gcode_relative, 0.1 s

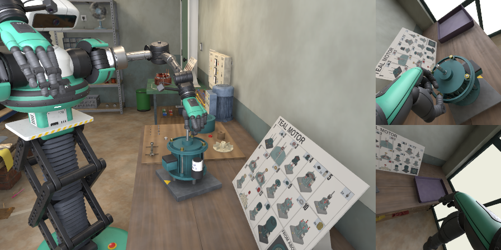R 461 -212 424, 0 0 -100, 100 0 0, 96, tips 15 -12 123, 21 106 124, 4 106 125, -13 107 122, -28 104 102. L 522 251 171, 0 -1 -100, -89 45 0, 8, tips 17 -31 106, 18 -63 108, 6 -43 74, -10 -40 66, -21 -39 59. Base. Camera 1042 -465 539, -56 75 -35, 80 60 0

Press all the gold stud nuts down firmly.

T2 G91 G1 X-1.9 Y-2.3 Z0.6 A-0.1 B-0.1 C4.2 S7.4
